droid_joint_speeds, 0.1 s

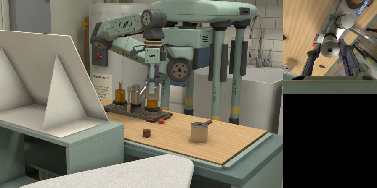R joints 49 111 -65 118 -59 100 137, 578 106 123, 0 1 -100, -87 -50 -1, 50. Torso joints 574. Camera 1732 893 412, -79 -57 -22, -59 81 2

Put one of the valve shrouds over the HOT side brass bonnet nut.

[0.01, -0.03, -0.05, 0.05, -0.05, -0.05, 0.01, 0.65, 0.000]
